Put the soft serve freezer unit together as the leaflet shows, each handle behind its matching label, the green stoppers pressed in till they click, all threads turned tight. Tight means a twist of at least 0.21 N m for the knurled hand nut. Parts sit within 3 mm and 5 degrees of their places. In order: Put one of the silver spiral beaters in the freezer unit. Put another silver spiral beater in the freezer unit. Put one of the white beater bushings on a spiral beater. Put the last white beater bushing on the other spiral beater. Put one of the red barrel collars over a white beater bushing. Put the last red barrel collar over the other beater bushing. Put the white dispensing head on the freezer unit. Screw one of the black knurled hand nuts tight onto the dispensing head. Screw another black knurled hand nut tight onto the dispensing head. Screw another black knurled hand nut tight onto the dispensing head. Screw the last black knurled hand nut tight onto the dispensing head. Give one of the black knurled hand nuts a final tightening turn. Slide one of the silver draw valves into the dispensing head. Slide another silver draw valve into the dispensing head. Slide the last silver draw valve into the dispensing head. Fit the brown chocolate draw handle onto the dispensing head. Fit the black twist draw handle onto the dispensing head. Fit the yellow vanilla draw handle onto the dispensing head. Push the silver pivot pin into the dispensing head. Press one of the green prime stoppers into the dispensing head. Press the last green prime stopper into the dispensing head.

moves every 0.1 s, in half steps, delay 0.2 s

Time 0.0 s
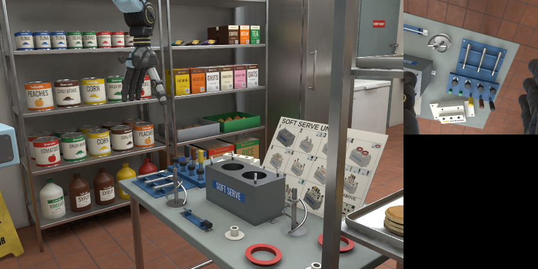C512 R447535564500600500428500570152t500408676i530590678m500590678r470590678e406400478

hold
B505500500
B517500500
B533500500
B547500500
B555500500
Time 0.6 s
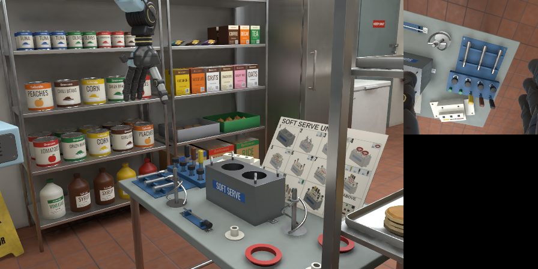C512 R449535566500600500428500570152t500408676i530590678m500590678r470590678e407400480

B556500500
B551500500
B541500500
B525500500
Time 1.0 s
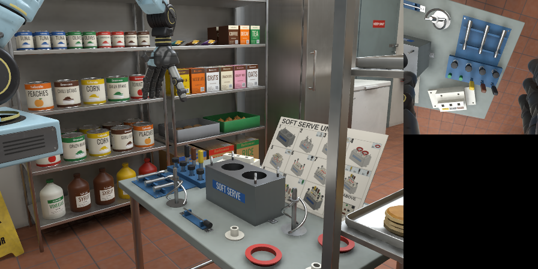C512 R465536583500600500428500570152t500408676i530590678m500590678r470590678e422400495

hold
hold
hold
hold
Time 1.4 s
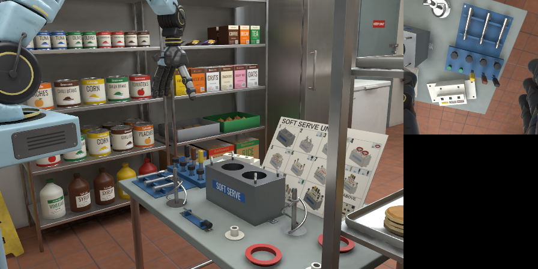C512 R471536589500600500428500570152t500408676i530590678m500590678r470590678e430400503

hold
Ri500505498r500505498
Ri500516492r500516492
R500500500i500522488r500522488
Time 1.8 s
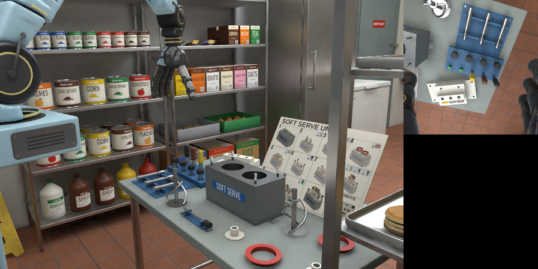C512 R471536589500600500428500570152t500408676i530590678m500590678r470590678e430400503

Ri500523486r500523486
Ri500516489r500516489
Ri500513490r500513490
hold
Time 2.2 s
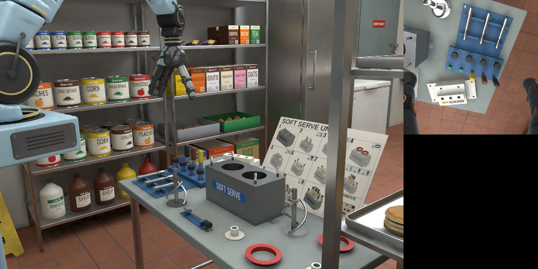C512 R471535589500600500428500570152t500407676i530614665m500590678r470614665e429400503

hold
R501514486500514500500t500501500m500499500
R502530468502528501500t500505500i500501499m500495500r500501499
R501544458502538501500t500508500m500492500
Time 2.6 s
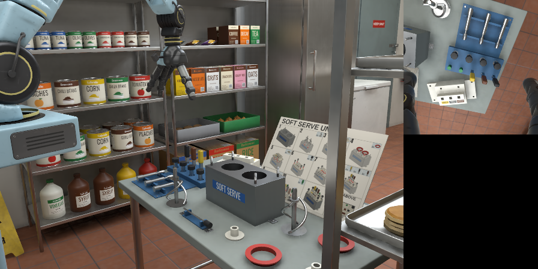C512 R471536589500600500429500570152t500407676i530624658m500590678r470624658e429400503

R502546451502544501500t500510500m500491500
R500550451501546503500t500510499m500490499
R500550451502546501500t500509499m500490499
R503550449502544501500t500507500m500490500
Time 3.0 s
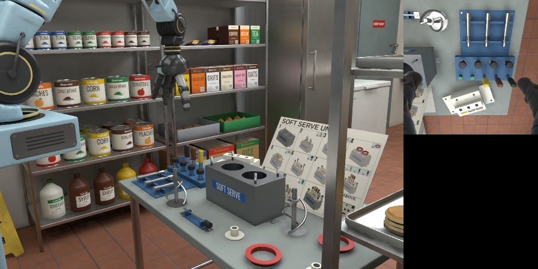C512 R471544580500600501451499587140t500417676i530625657m500580679r470625657e429399502

R503548449502544501500t500506500m500490500
R503548449502544501500t500507500m500489500
R500548451502544501500t500507500m500489500
R500550451503546499500t500508500m500489500
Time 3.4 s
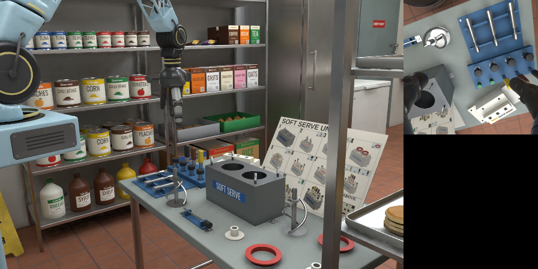C512 R471555570499600503482497598118t500426676i530625657m500567678r470625657e429399503

R500550451503546499500t500508499m500489500
R500548451503544499500t500508500m500488500
R502548451503544499500t500509500m500488500
R502548451503544499500t500509500m500488500
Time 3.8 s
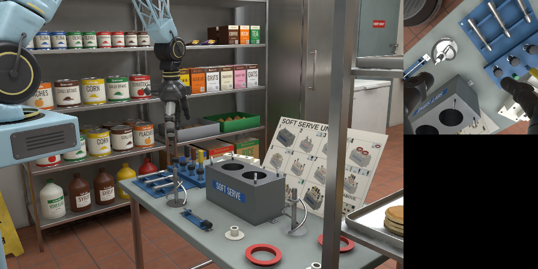C512 R471565559501600505515495599095t500435676i530625657m500554678r470625657e430400504

R500550451503544499500t500510500m500489500
R500550451501544498500t500509500m500489500
R501546453501544498500t500509500m500489500
R500538461500536500500t500510500m500488500
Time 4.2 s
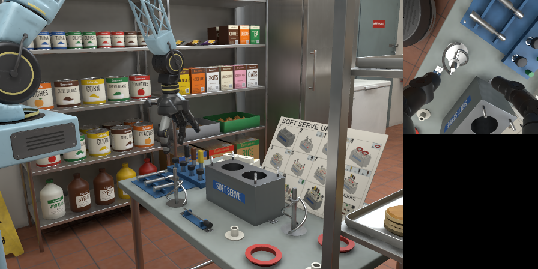C512 R471575549503600506545493589072t500444676i530625657m500540678r470625657e432403507

R500528472500524500500t500511500m500495500
R501514486501512498500t500512500m500495500
Rt500512500m500497500
R498500499500500500500t500512500
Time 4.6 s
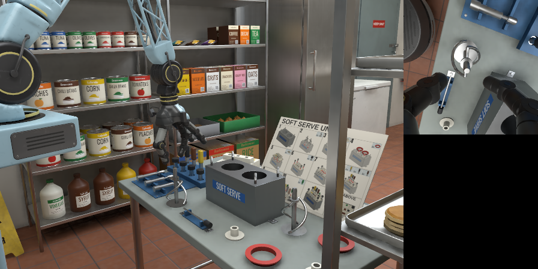C512 R472582542504600505564493576050t500456676i530625657m500529678r470625657e435406510

Rm500499500
Rt500507498i500497502m500488497r500497502
R500502500t500502500i500501500m500499500r500501500
R500516500t500504500i500501499m500502501r500501499
